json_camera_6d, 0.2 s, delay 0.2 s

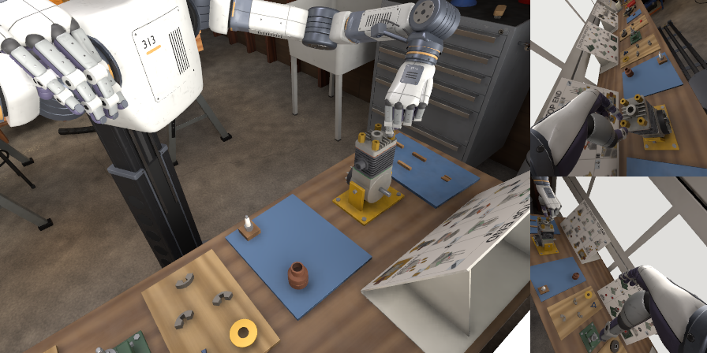R -220 -95 401, 11 74 67, 91 20 -37, 96, tips 15 -12 123, 21 106 124, 4 106 125, -13 107 122, -28 104 102. L 280 -106 742, 11 73 67, 55 -61 57, 7, tips 15 -31 124, 16 -62 125, 7 -45 63, -10 -41 56, -22 -41 51. Base. Camera 668, -10 -74 -67
{"right": {"position": [-0.220, -0.095, 0.401], "rotation": [0.408, -0.643, 0.648, 0.907, 0.203, -0.369], "gripper": 0.096, "thumb": [0.015, -0.012, 0.123], "index": [0.021, 0.106, 0.124], "middle": [0.004, 0.106, 0.125], "ring": [-0.013, 0.107, 0.122], "little": [-0.028, 0.104, 0.102]}, "left": {"position": [0.280, -0.106, 0.742], "rotation": [-0.829, -0.308, 0.466, 0.549, -0.608, 0.574], "gripper": 0.007, "thumb": [0.015, -0.031, 0.124], "index": [0.016, -0.062, 0.125], "middle": [0.007, -0.045, 0.063], "ring": [-0.010, -0.041, 0.056], "little": [-0.022, -0.041, 0.051]}, "base": [0.000, 0.000, 0.000]}

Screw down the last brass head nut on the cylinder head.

{"right": {"position": [-0.220, -0.096, 0.402], "rotation": [0.408, -0.642, 0.649, 0.907, 0.203, -0.370], "gripper": 0.096, "thumb": [0.015, -0.012, 0.123], "index": [0.021, 0.106, 0.124], "middle": [0.004, 0.106, 0.125], "ring": [-0.013, 0.107, 0.122], "little": [-0.028, 0.104, 0.102]}, "left": {"position": [0.279, -0.107, 0.742], "rotation": [-0.946, 0.278, -0.164, -0.307, -0.615, 0.726], "gripper": 0.009, "thumb": [0.015, -0.031, 0.124], "index": [0.015, -0.063, 0.125], "middle": [0.007, -0.044, 0.072], "ring": [-0.010, -0.040, 0.062], "little": [-0.022, -0.040, 0.055]}, "base": [0.000, 0.000, 0.000]}
